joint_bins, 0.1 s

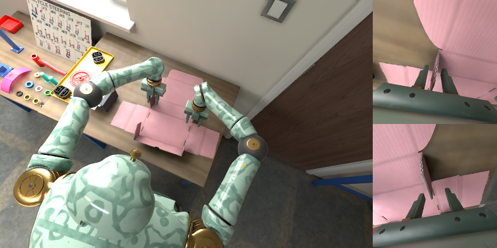R joints 116 19 -111 76 -97 100 -159, 562 -113 827, -24 -1 -97, 0 -100 1, 50. L joints 107 11 -105 51 150 -115 76, 607 120 813, -32 0 -95, 0 -100 0, 31. Torso joints 182. Base. Camera 208 -102 1641, 38 2 -93, 30 -95 10

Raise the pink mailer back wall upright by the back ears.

128 128 128 128 128 128 128 117 128 128 128 127 128 128 128 41 128 128 128 128
